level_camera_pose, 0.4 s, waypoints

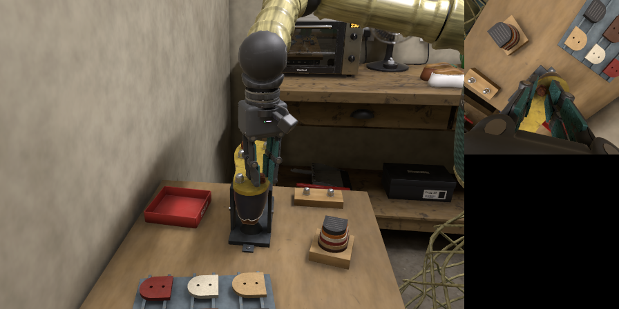R 53 362 708, 0 100 0, -95 0 -31, 24. Camera 535, -1 41 91, 100 2 0
R513590427500600500405500469024

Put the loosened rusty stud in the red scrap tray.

R513590427500600500405500469001
